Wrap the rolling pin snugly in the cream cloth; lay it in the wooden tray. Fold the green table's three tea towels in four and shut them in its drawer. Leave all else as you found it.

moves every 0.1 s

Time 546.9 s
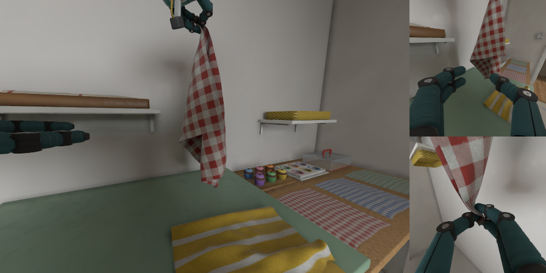C509 R495437350529503596404500529000t500497644i512502648m488500646e550416285 L446506299552505585585500448044t500531645i512470646m488470647e375489190 E477509

hold
hold
hold
hold
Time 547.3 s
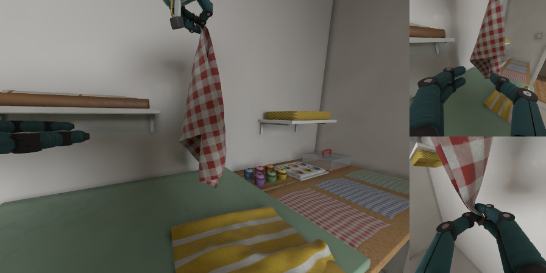C509 R495437350529503596404500529000t500497644i512502648m488500646e550416285 L446506299552505585585500448044t500531645i512470646m488470647e375489190 E477509

hold
hold
hold
hold
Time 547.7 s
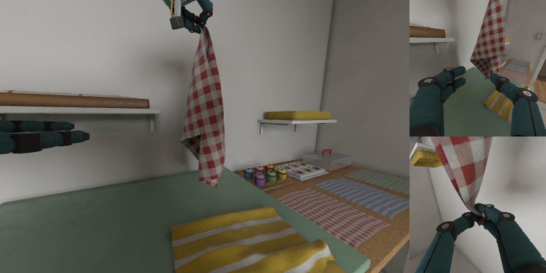C509 R495437350529503596404500529000t500497644i512502648m488500646e550416285 L446506299552505585585500448044t500531645i512470646m488470647e375489190 E477509

hold
hold
L510501504505498504500
L519502508510495508500
L523503510511493509500
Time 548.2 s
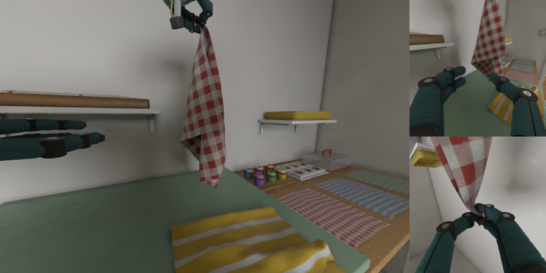C509 R495437350529503596404500529000t500497644i512502648m488500646e550416285 L450506301549501587587509451044t500531645i512470646m488470647e375488195 E477509

L522504509511493510500
L522503509511494510500
L522503509511493509500t500499500m500501500
L522504509512493509500i500501500
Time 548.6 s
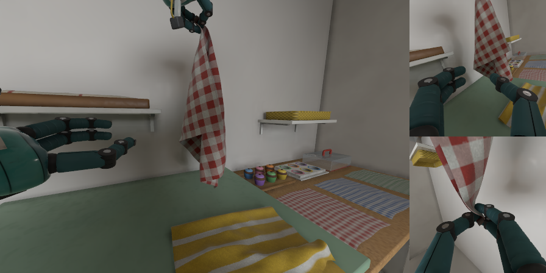C509 R495437350529503596404500529000t500497644i512502648m488500646e550416285 L461508306539491592589531466043t500530645i512470646m488470647e380492209 E477509

L522503509512494510500
L522503509511494509500
L522503509511493509500
L522504510511493509500
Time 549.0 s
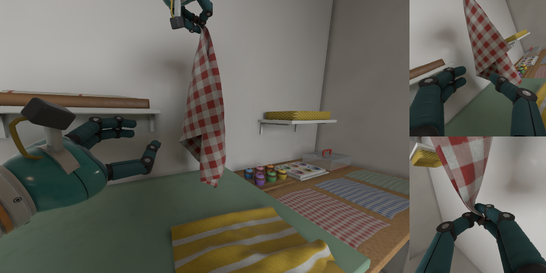C509 R495437350529503596404500529000t500497644i512502648m488500646e550416285 L470509311531481593585549481042t500530645i512471646m488471647e388501220 E477509

L522503510512494509500e523518524
L522503509512494509500e524516522
L522503509511493509500t500499500e525516520
L522503509511493509500i500501500m500501500e526516519
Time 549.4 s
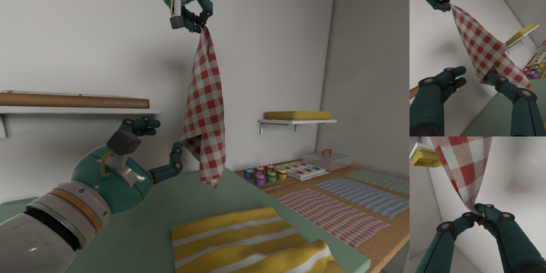C509 R495437350529503596404500529000t500497644i512502648m488500646e550416285 L480510315526469591578562499042t500530645i512471646m488471647e398509230 E477509

L522504509511494509500
L522504510512494510500
L521503510512493510500t500499500
L522503509511494509500m500501500
